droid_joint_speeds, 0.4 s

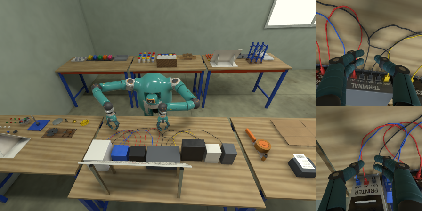R joints 83 86 -68 111 94 -81 -40, 452 -332 977, 10 0 -99, 10 99 1, 23, tips 0 -20 145, 12 20 146, -12 19 146. L joints 84 50 -57 106 84 -99 -12, 454 114 977, 6 -1 -100, -10 99 -1, 23, tips 0 21 145, 12 -20 146, -12 -20 147. Torso joints 472. Base. Camera 1350 169 1966, -78 -7 -63, -6 100 -4

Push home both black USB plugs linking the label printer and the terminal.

[0.01, 0.27, 0.05, 0.41, 0.17, -0.09, 0.27, 0.82, 0.000, 0.000, 0.000, 0.000, 0.000, 0.000, 0.000, 0.000, 0.000, 0.13, 0.20, -0.10, 0.49, 0.24, 0.05, 0.49, 0.81, 0.000, 0.000, 0.000, 0.000, 0.000, 0.000, 0.000, 0.000, 0.000, 0.002, 0.000, 0.000, 0.000]
